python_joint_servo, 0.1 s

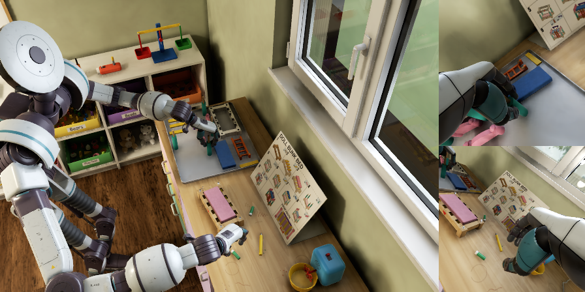R joints 62 52 -39 89 87 -57 -35, 779 -301 208, 11 14 -98, 61 77 18, 40, tips 22 27 153, 34 88 154, 9 88 154. L joints 25 46 -15 116 20 -75 46, 623 364 85, -1 -1 -100, -96 -27 1, 16, tips 22 -40 153, 34 -76 154, 9 -76 154. Torso joints 495. Base. Camera 843 -1106 1564, -8 70 -71, 100 6 -5
right.servo_j([1.082, 0.900, -0.677, 1.554, 1.520, -0.996, -0.613])
right.gripper.move(0.040)
right.move_thumb(0.022, 0.027, 0.153)
right.move_index(0.034, 0.088, 0.154)
right.move_middle(0.009, 0.088, 0.154)
left.servo_j([0.439, 0.797, -0.271, 2.024, 0.356, -1.314, 0.803])
left.gripper.move(0.016)
left.move_thumb(0.022, -0.040, 0.153)
left.move_index(0.034, -0.076, 0.154)
left.move_middle(0.009, -0.076, 0.154)
torso.move(0.495)
base.move(0.000, 0.000, 0.000)

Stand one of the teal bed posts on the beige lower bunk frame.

right.servo_j([1.082, 0.900, -0.677, 1.553, 1.520, -0.996, -0.614])
right.move_thumb(0.021, 0.027, 0.153)
left.servo_j([0.475, 0.790, -0.290, 2.036, 0.373, -1.337, 0.779])
left.gripper.move(0.001)
left.move_thumb(0.023, -0.052, 0.150)
left.move_index(0.033, -0.070, 0.153)
left.move_middle(0.009, -0.070, 0.152)
